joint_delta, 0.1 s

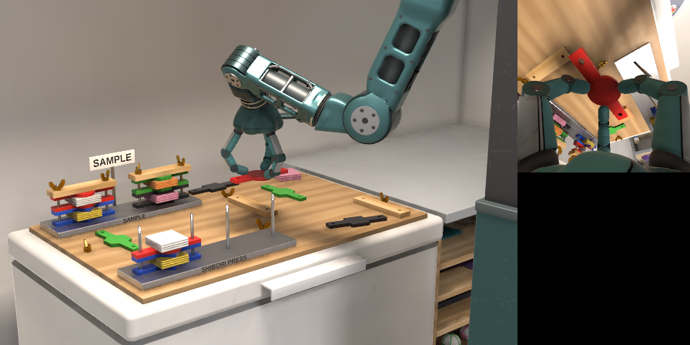R joints -23 16 98 -43 -107 -106, 460 85 133, 0 -1 -100, -40 91 -1, 45, tips 0 -31 138, 28 16 138, -25 14 137. Torso joints 823. Base. Camera -768 1239 618, 70 -66 -27, -69 -73 -1

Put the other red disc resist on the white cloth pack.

R404540447493446578485t500509495i484491491m513493493 B500500500
